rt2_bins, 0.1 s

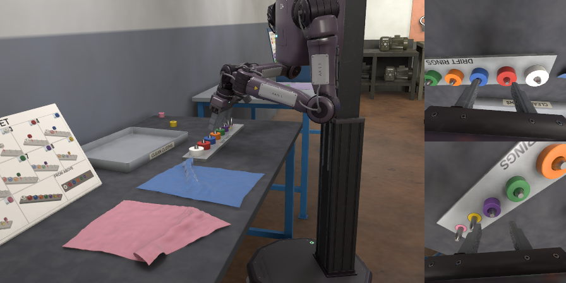R 327 -255 875, 18 -30 -94, 87 49 1, 49. L 379 -10 901, 29 -18 -94, 53 85 0, 58. Base. Camera 517 1521 1280, -8 -96 -28, -100 9 -3

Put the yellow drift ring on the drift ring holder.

0 139 118 130 128 128 128 127 128 128 128 128 128 128 122 128 128 128
